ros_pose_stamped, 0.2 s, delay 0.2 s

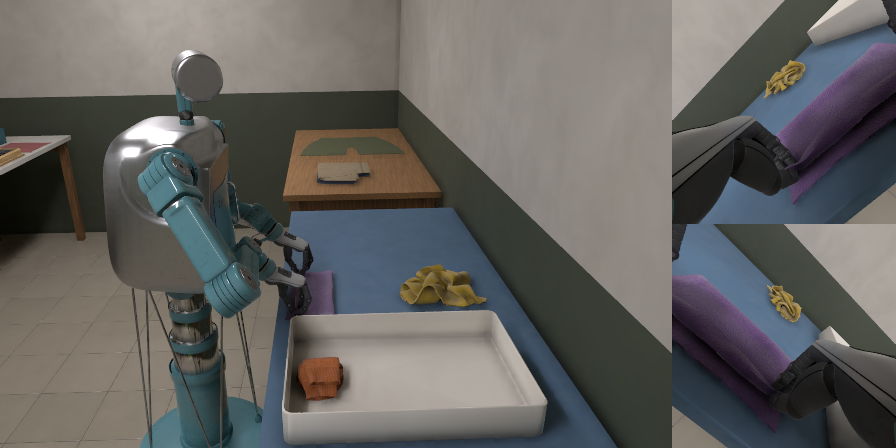R 331 -110 26, 13 0 -99, 99 0 13, 5, tips 15 35 124, 21 53 126, 4 56 125. L 331 125 26, 13 0 -99, -99 0 -13, 4, tips 15 -36 124, 21 -54 126, 4 -55 125. Base. Camera 426 -1418 791, 1 93 -37, 100 -2 -2
right_pose: {position: {x: 0.3307, y: -0.1104, z: 0.0262}, orientation: {x: 0.705, y: 0.706, z: 0.048, w: 0.045}}
right_gripper: {position: 0.0049}
right_thumb: {thumb_x: 0.0147, thumb_y: 0.0346, thumb_z: 0.1244}
right_index: {index_x: 0.0208, index_y: 0.0529, index_z: 0.1263}
right_middle: {middle_x: 0.0039, middle_y: 0.0562, middle_z: 0.1254}
left_pose: {position: {x: 0.3306, y: 0.1253, z: 0.0256}, orientation: {x: -0.707, y: 0.704, z: -0.049, w: 0.047}}
left_gripper: {position: 0.0036}
left_thumb: {thumb_x: 0.0146, thumb_y: -0.0359, thumb_z: 0.1238}
left_index: {index_x: 0.0213, index_y: -0.0537, index_z: 0.1261}
left_middle: {middle_x: 0.0038, middle_y: -0.0551, middle_z: 0.1251}
base: {forward: 0.0000, left: 0.0000, turn_left: 0.000}

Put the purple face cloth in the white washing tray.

right_pose: {position: {x: 0.3245, y: -0.1104, z: 0.0263}, orientation: {x: 0.705, y: 0.706, z: 0.048, w: 0.045}}
right_gripper: {position: 0.0491}
right_thumb: {thumb_x: 0.0152, thumb_y: 0.0146, thumb_z: 0.1244}
right_index: {index_x: 0.0212, index_y: 0.0790, index_z: 0.1257}
right_middle: {middle_x: 0.0038, middle_y: 0.0790, middle_z: 0.1255}
left_pose: {position: {x: 0.3240, y: 0.1249, z: 0.0257}, orientation: {x: -0.707, y: 0.704, z: -0.049, w: 0.047}}
left_gripper: {position: 0.0489}
left_thumb: {thumb_x: 0.0156, thumb_y: -0.0139, thumb_z: 0.1238}
left_index: {index_x: 0.0214, index_y: -0.0786, index_z: 0.1254}
left_middle: {middle_x: 0.0038, middle_y: -0.0781, middle_z: 0.1251}
base: {forward: 0.0000, left: -0.0001, turn_left: 0.000}
